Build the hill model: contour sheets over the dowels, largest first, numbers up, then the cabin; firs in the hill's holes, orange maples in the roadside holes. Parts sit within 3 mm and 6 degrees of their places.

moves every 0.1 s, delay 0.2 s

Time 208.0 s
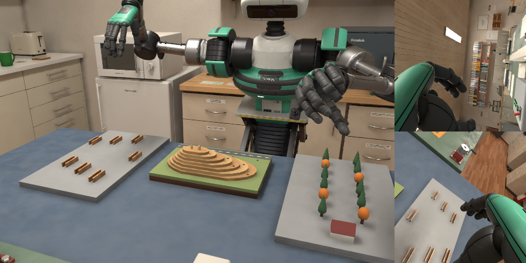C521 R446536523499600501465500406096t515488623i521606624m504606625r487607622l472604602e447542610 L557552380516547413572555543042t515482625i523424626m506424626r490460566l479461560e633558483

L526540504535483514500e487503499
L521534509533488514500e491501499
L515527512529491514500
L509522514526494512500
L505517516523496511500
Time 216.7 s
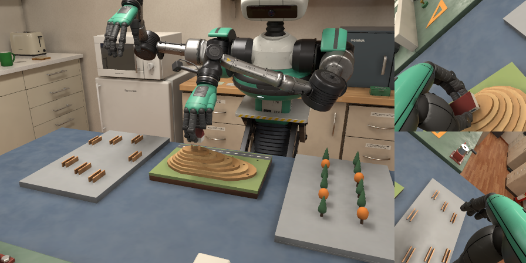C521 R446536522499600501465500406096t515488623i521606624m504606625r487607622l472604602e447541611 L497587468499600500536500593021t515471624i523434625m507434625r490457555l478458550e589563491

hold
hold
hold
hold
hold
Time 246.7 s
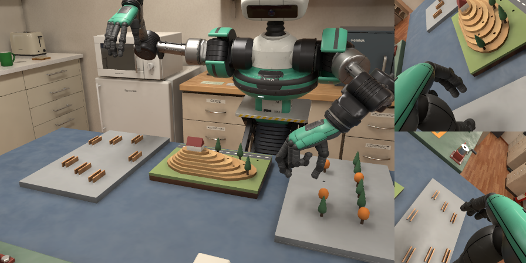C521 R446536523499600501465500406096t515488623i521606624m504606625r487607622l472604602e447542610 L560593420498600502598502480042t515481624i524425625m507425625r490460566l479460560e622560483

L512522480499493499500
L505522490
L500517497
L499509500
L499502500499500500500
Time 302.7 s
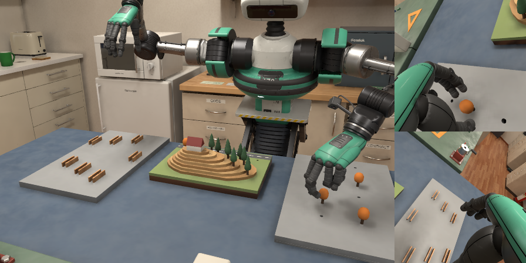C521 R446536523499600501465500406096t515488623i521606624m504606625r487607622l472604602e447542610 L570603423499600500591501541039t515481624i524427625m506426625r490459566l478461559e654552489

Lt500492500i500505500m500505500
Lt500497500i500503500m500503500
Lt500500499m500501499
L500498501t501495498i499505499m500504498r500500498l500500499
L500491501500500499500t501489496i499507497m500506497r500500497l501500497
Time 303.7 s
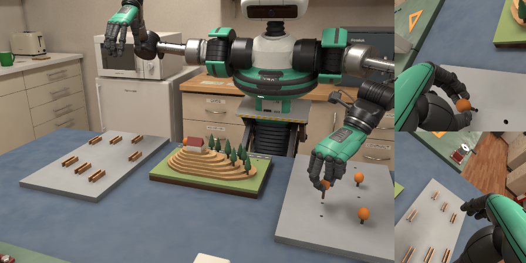C521 R446536523499600501465500406096t515488623i521606624m504606625r487607622l472604602e447542610 L570595423500600500591500541014t515469624i524440625m506439625r490459563l479461556e654549489

L473475529500504500500l500500498
L466488536500504500500
L463495539500504500500r500499497l500499498
L463499539500504500500e488495495
L463500539501505500500e486493495
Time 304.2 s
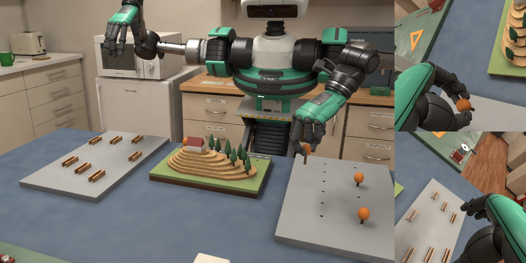C521 R446536523499600501465500406096t515488623i521606624m504606625r487607622l472604602e447542610 L557581437500600499593500536014t515469624i524440625m506439625r490459559l479460553e651544488

L464500540501505501500e483495494
L464500540500504501500t502488496r499499499l500499499e481496494
L463501540500504500500e477497493
L463500539500505500500e475494494
L463501539500505500500
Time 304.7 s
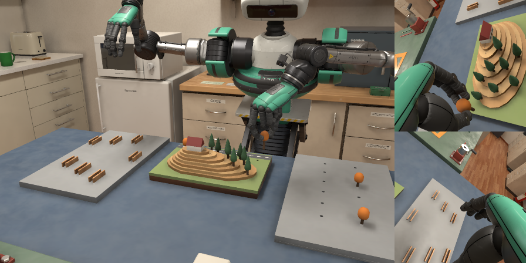C521 R446536523499600501465500406096t515488623i521606624m504606625r487607622l472604602e447542610 L537581459499600500596501528014t515469624i524440625m506439625r490458557l478459551e641541485

L463500539500504501500
L464501540500504501500
L464503540500504501500
L466509537500504500500e467498499
L475523527501503500500e474503500
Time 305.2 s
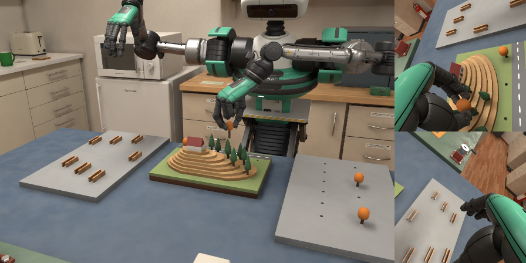C521 R446536523499600501465500406096t515488623i521606624m504606625r487607622l472604602e447542611 L517582481499600500598501520014t515469624i524440626m506439625r490458556l478458551e624539482

L485533516500502501500
L494530507500501501500
L499522502
L500511500
L501505500
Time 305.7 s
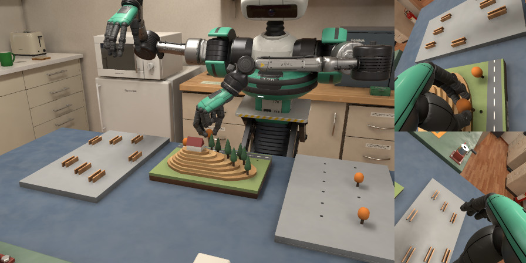C521 R446536523499600501465500406096t515488623i521606624m504606625r487607622l472604602e447542610 L507595492499600501599501516014t515469624i524440626m506439625r490458556l478458551e615544482

hold
hold
hold
L500501500501500500500
L499503500502500500500
L499505500503500500500
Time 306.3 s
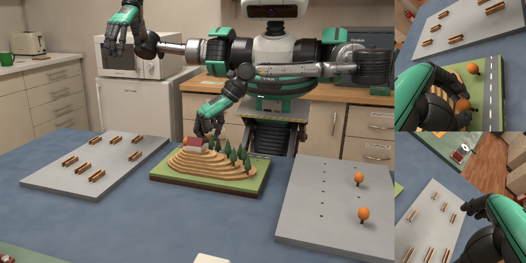C521 R446536523499600501465500406096t515488623i521606624m504606625r487607622l472604602e447542610 L507597492499600501599501516014t515469624i524440626m506439625r490458556l478458551e616545482

L500505499
L500504499
L500504500
L500504501
L500504501
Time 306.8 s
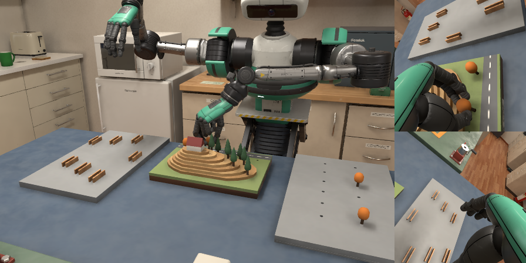C521 R446536523499600501465500406096t515488623i521606624m504606625r487607622l472604602e447542610 L507600491499600504599500516014t515469624i524440626m506439625r490458556l478458551e615547482

L500504500
L500503500
L501502500
hold
L500500500
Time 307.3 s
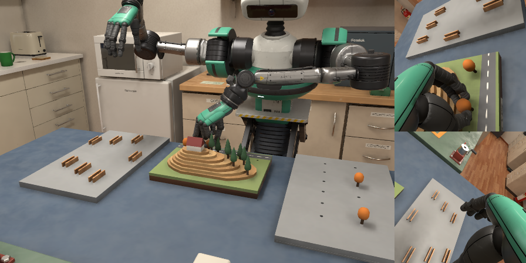C521 R446536523499600501465500406096t515488623i521606624m504606625r487607622l472604602e447542610 L507602492499600504599500516014t515469624i524440626m506439625r490458556l478458551e615548482

hold
hold
Lt501491498i499506498m500504499r500499500
Lt500496499i499502499m500502499
Lt500501500i500499500m500499500r500501500
Lt500501500r500501500
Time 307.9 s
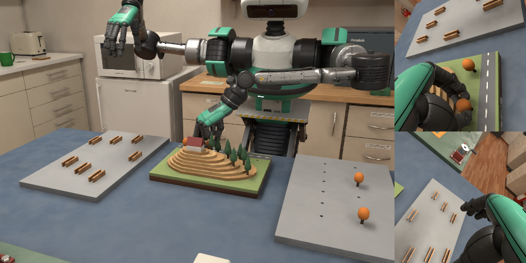C521 R446536523499600501465500406096t515488623i521606624m504606625r487607622l472604602e447542610 L507602491499600504599500516014t515469624i524440625m506439625r490457556l478458551e615548482

Lt500502500i500498500m500498500
Lt500502500i500497500m500498500
Lt500505500i500494500m500494500r500500501l500500501
Lt500510500i500488500m500489500r500500503l501503503
Li500489500m500489500r500501504l500501504
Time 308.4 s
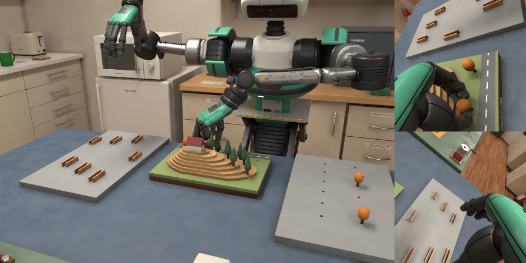C521 R446536523499600501465500406096t515488623i521606624m504606625r487607622l472604602e447542610 L507602491499600504599500516022t515472624i524436626m506436625r490458556l478458551e615548482

Lr500501507l501502504
Ll500500505
Lr500501504
L500499500r500500502l500500504
L500492500r500500502l500500502
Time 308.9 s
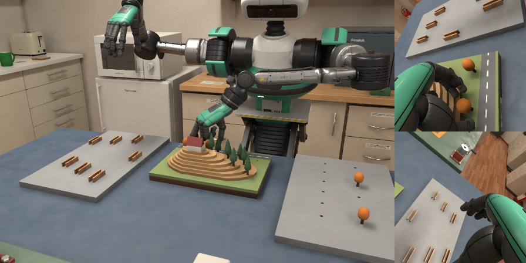C521 R446536523499600501465500406096t515488623i521606624m504606625r487607622l472604602e447542610 L507602491499600504599500516041t515481624i524425626m506425625r490460564l478461557e615548482

L500482500l501500501
L501472500e502485500
L503465499e503481501
L514466493500501500500
L528472485500502500500
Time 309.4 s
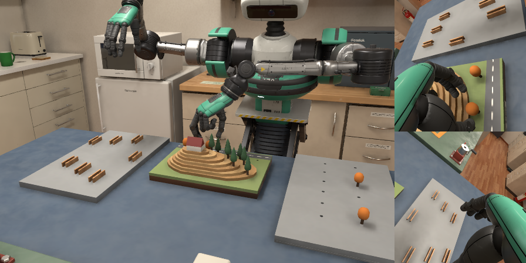C521 R446536523499600501465500406096t515488623i521606624m504606625r487607622l472604602e447542610 L507591491499600504599500516041t515481624i524425626m506425625r490460566l479461559e616542482

L539486479500503500500
L544498476500504500500
L546505476500504499500e542508505
L546505476500504499500e542506508
L546505476500504500500e541507511
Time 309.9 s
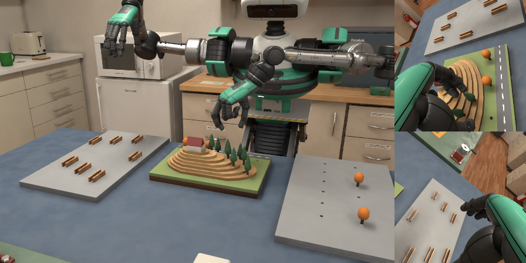C521 R446536523499600501465500406096t515488623i521606624m504606625r487607622l472604602e447542610 L527585480499600503599501510041t515481624i524425626m506425625r490460566l479461559e636543483

L546505476500504500500
L546506475500504499500
L546506475500503499500
L545505475499503500500
L545506476499504500500e525503515
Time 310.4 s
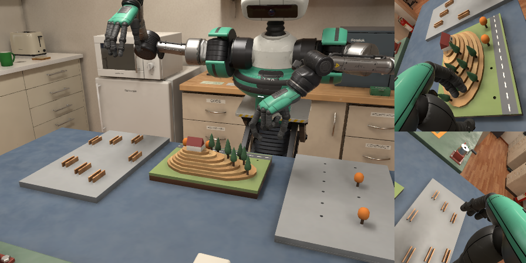C521 R446536523499600501465500406096t515488623i521606624m504606625r487607622l472604602e447542610 L552587467499600502600501504041t515481624i524425626m506425625r490460566l479461559e657547491

L545505476500504499500e521501514
L545505476500504499500e519502514
L545505476500504500500
L545505476500504500500
L546505476499504499500
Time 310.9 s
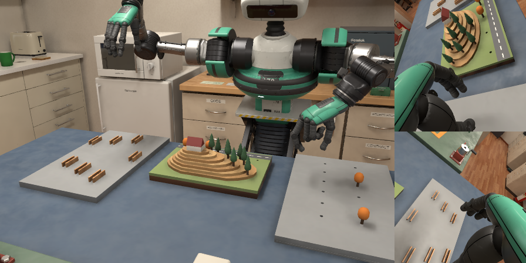C521 R446536523499600501465500406096t515488623i521606624m504606625r487607622l472604602e447542610 L577590453499600501600502496042t515481624i524425626m506425625r490460566l479461559e669549499

L544506476499503499500
L535514481500502500500
L524521487500502500500
L513523493
L504519498
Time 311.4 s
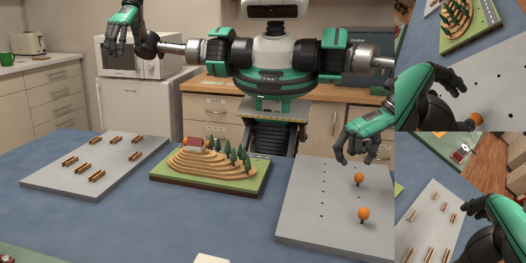C521 R446536523499600501465500406096t515488623i521606624m504606625r487607622l472604602e447542610 L598597442498600500600502491042t515481624i524425626m506425625r490460566l479461559e673552502

L500511500
hold
hold
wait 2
L500502501t500498500i500503500m500502500
L500504501t500493500i500508500m500507500
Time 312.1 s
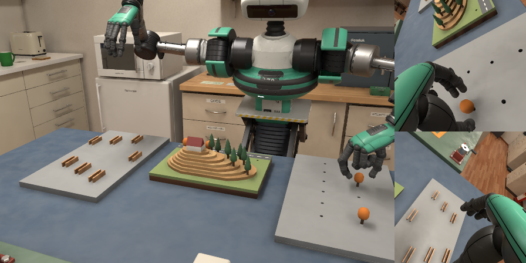C521 R446536523499600501465500406096t515488623i521606624m504606625r487607622l472604602e447542610 L599603441499600500600501491042t515481624i524425626m506425625r490460566l479461559e673553502

L500505501t500489500i500513500m500512500
L500505501499500500500t500489500i500512500m500512500
Lt500491500i499506499m500505500
L500501500t500498500i499504499m500504500
Lt500502500m500501500
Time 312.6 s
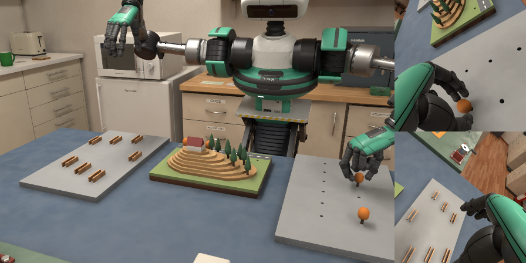C521 R446536523499600501465500406096t515488623i521606624m504606625r487607622l472604602e447542610 L599605442499600499600501490018t515471624i524438626m506437625r490460566l479461559e673554503

L500499500t501497499i500505500m500504499r500500499
L500491500t501490497i499506499m500505498r500500497l500500497e499494498
L499481501t502486496m499506497
L495471503t501487496i499505498r500500497
L489467507500501499500t501487497i499507498m499506498r500500497l501499498
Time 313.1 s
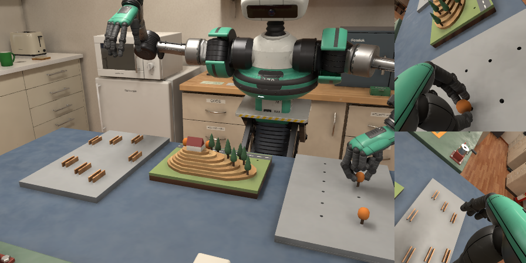C521 R446536523499600501465500406096t515488623i521606624m504606625r487607622l472604602e447542610 L599602441499600499600501490015t515470624i524440626m507439625r490460564l479461558e673552503

L474476515500503499500m500506498l501499498
L459489523500505500500r500500497l501499498
L453497526501505500500r500500497l500500498
L452499528501505500500e484498487
L452500528500505501500r500499497l500500498e482497486
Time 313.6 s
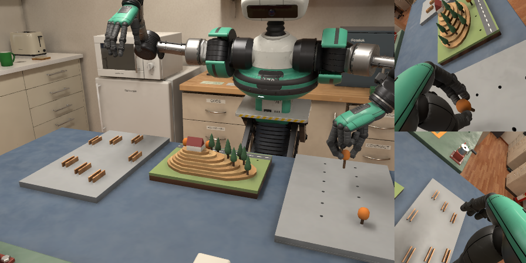C521 R446536523499600501465500406096t515488623i521606624m504606625r487607622l472604602e447542610 L585591449500600499599500485014t515469624i524440626m506440625r490460560l479459554e669550499

L453500528500505501500e479498485
L453500528500504500500
L453500527500504501500t500488496m500505498r500499499l500499499
L452500527500505501500
L453500527500505501500e466498485
